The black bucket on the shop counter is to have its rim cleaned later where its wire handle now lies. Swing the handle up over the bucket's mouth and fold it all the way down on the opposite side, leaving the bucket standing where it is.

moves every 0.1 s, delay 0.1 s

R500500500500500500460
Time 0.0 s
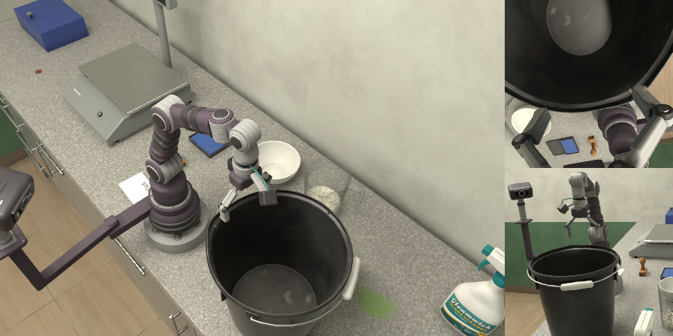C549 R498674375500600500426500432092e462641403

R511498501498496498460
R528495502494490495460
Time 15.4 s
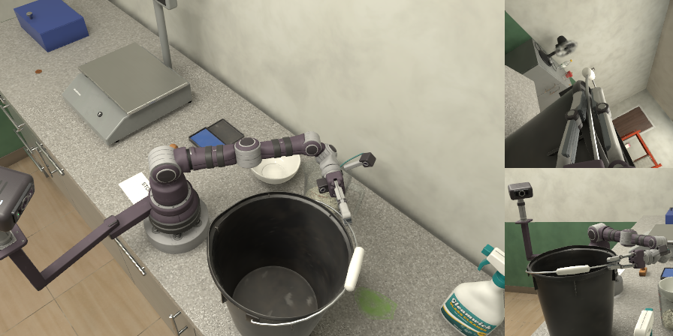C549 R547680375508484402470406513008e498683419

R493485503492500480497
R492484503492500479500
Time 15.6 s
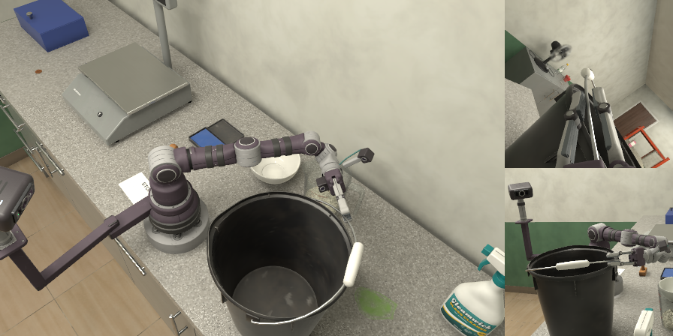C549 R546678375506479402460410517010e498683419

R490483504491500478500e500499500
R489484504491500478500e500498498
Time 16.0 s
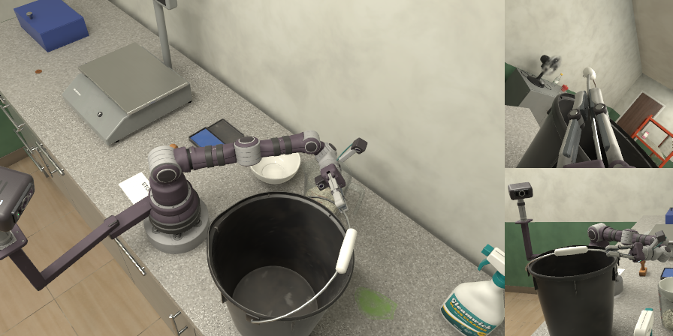C549 R543672376500469405439425524004e498683419

R486486506491500478500
R485487506491500479500
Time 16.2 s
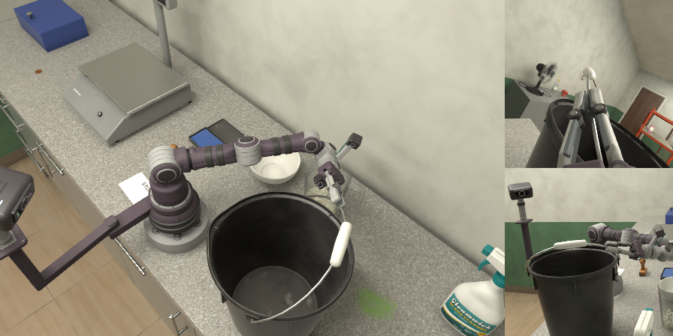C549 R541670377495465406430434528003e498683420

R484489506491500479500
R483490507491501479500e499500503
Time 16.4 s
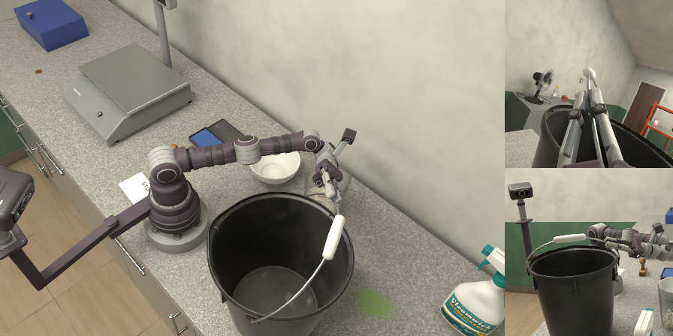C549 R539668378491461408423445531003e498683421

R483491507490501478500e500499501
R482492507491500478500e500500502
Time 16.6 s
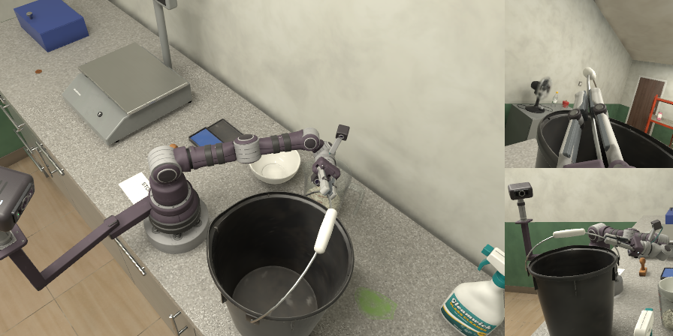C549 R536666379487459410418453533003e498683421

R482494507491500478500
R482495507491500479500
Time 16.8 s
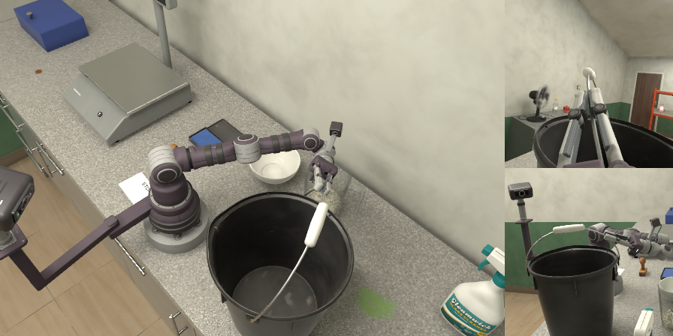C549 R533665380481455413412469536003e498683422

R487497505493501485500
hold
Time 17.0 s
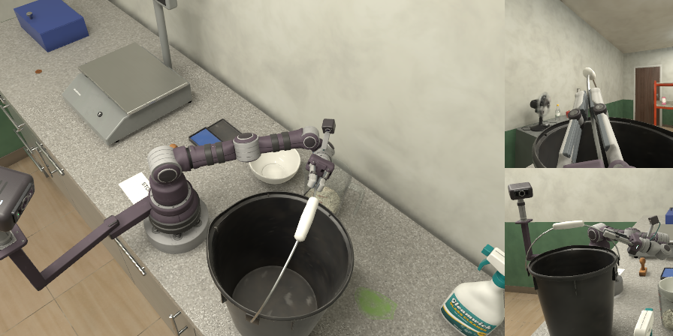C549 R531664381477454414409478536003e498683422

R497500501
hold
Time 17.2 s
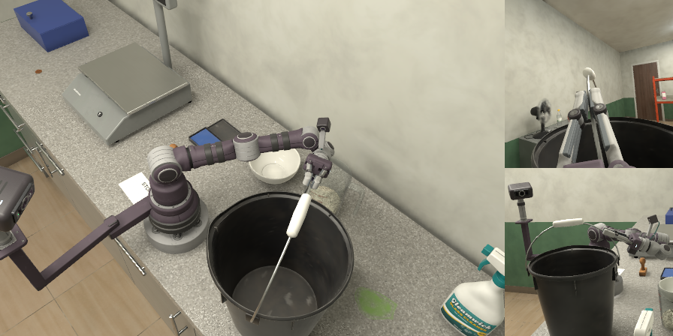C549 R529664382473453416408486537003e498683423

hold
hold
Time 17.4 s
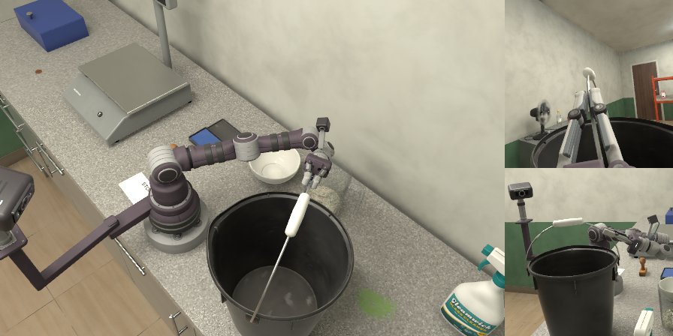C549 R529664382473453416408486537003e498684423

R495500502498500494500
R491500504496500489504
R491500504
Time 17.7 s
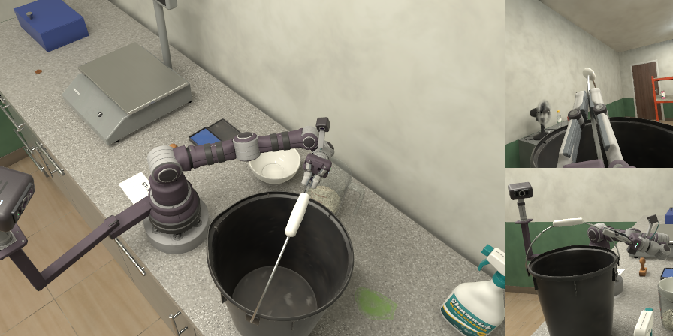C549 R528664382471453416408489538003e497684424

R494501502498500494500
hold
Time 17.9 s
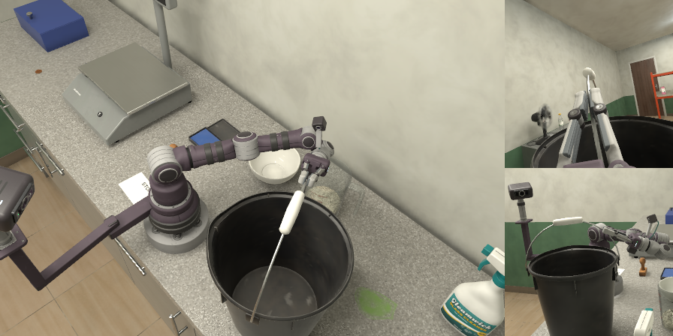C549 R527664383469453417407495538008e497684425

R499500500501500498500
R500500501507499496500
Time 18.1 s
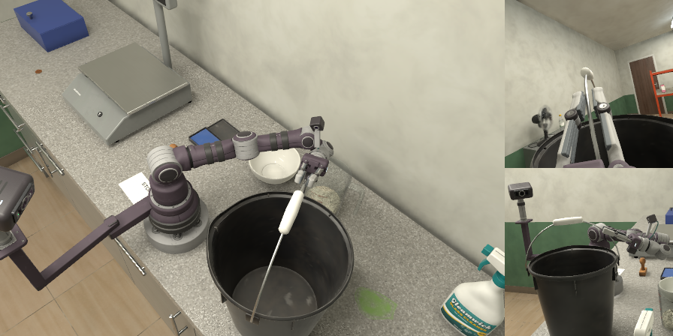C549 R526664383468453418407497538010e497684425

R500500501514498493500
R500500501519497491500e498478497
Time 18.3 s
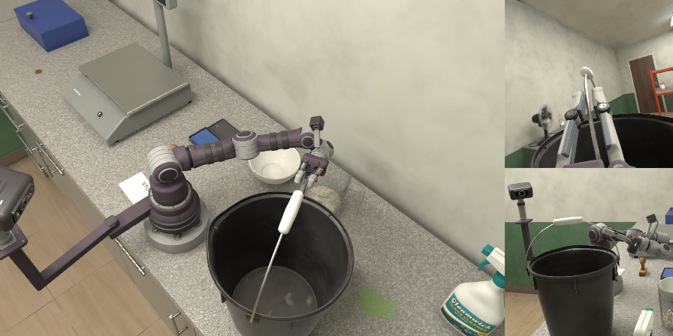C549 R526664383468457416407497537010e497682425

R500499500522496490500e497476496
R500499499522495490500e496475495
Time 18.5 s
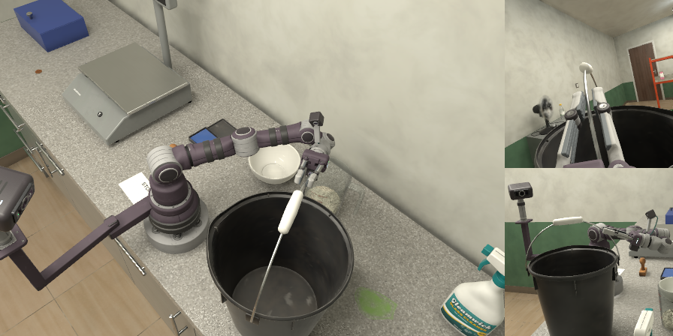C549 R526664383467469411406498535010e497678424

R499499499522495490500e495477497
R499499498522495490500e494478497
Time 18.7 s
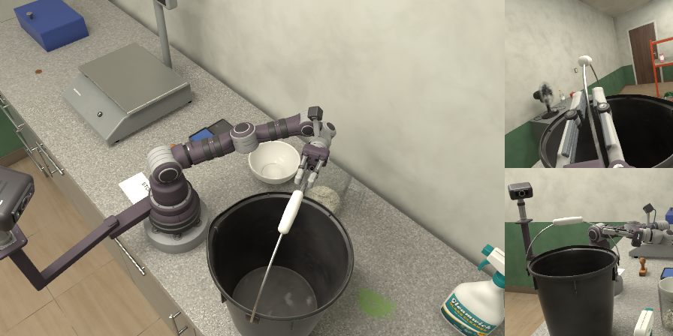C549 R526664383468482407405499532010e496675424

R499498498522495490500e494478497
R499498498521495489500e493479497
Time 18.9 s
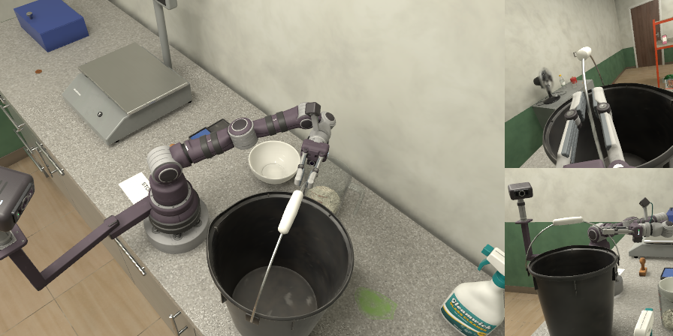C549 R526663383470496405405501530010e495671423

R499498498521494489500e492479496
R499498498521494489500e492479493
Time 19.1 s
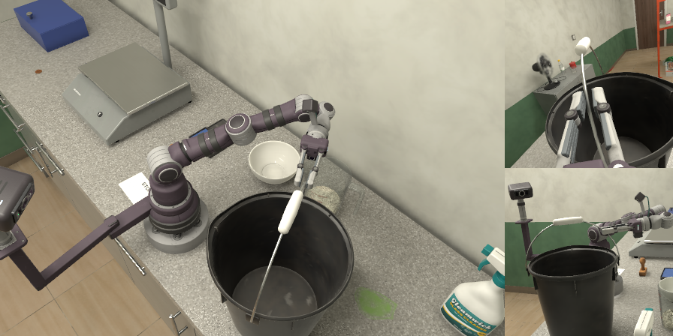C549 R526663382473509404404503527010e494667423

R499498498522494490500e491479491
R499497498522494490500
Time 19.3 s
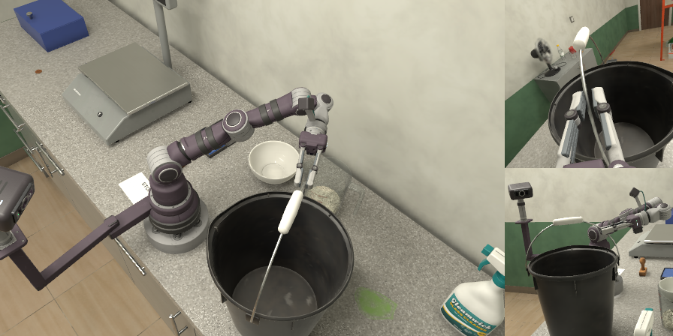C549 R526663382478523405403506524010e492664421

R499497498522493490500
R499497497521493490500
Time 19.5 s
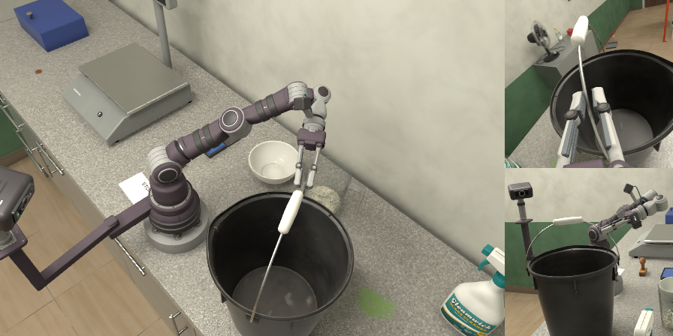C549 R525662382483536408403508522010e490661420

R499498497521493491500
R499498497521493491500
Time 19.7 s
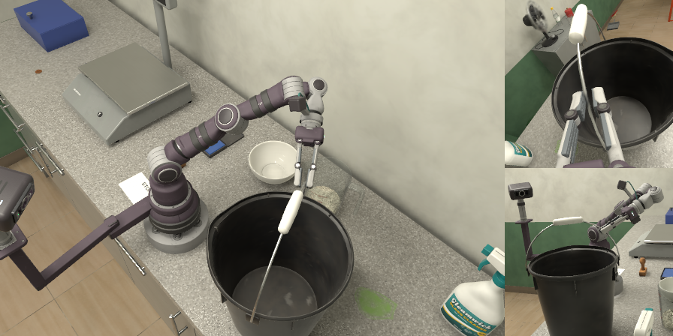C549 R525662381489548413402511519010e488657419

R499497496522492491500
R499497496522492491500
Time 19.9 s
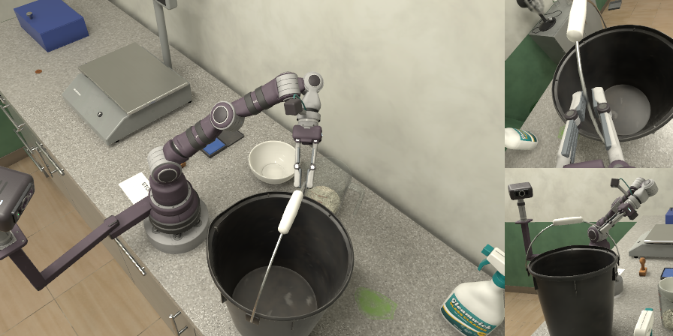C549 R525662381493556417402513517010e487656418

R499497495522492491500
R499497495521491491500
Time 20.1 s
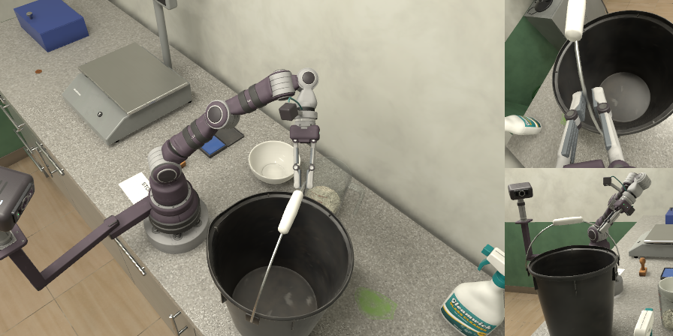C549 R525661380502568427402517514010e484652415

R498497495521491491500
R498497495520490491500
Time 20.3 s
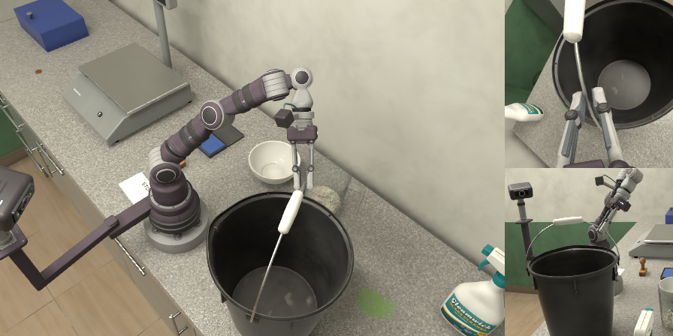C549 R525661379509577436403520511010e481649413

R498497495520490490500
R499497495519489490500
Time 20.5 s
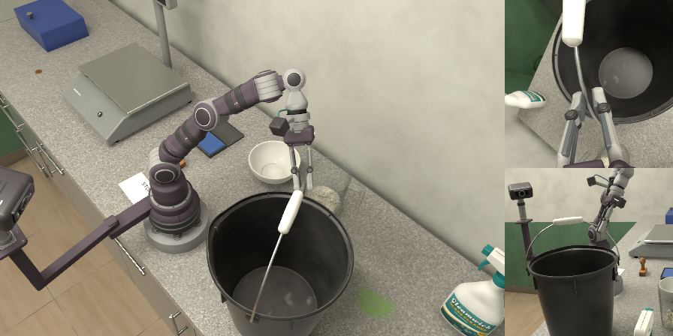C549 R524660378516583446403524509010e478647410

R499497495518488489500
R498497495516487489500
